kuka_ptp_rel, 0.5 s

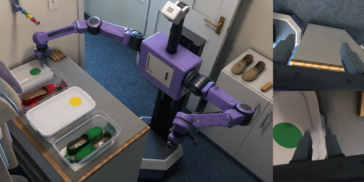R joints 105 69 60 52 -46 -98 -80, 501 -645 854, 0 0 -100, -100 0 0, 30. L joints 156 79 36 115 -36 -119 -18, 418 378 980, 0 0 -100, 100 0 0, 94. Torso joints 673. Base. Camera 1214 729 2204, -54 -43 -72, -71 70 11

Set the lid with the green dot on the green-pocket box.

R: PTP_REL {A1 -1.46, A2 -0.14, A3 -0.49, A4 -0.34, A5 0.15, A6 2.47, A7 -1.49}
R: GRIP(0.0)
L: PTP_REL {A1 -0.03, A2 -0.07, A3 0.01, A4 -0.01, A5 0.01, A6 0.05, A7 0.00}
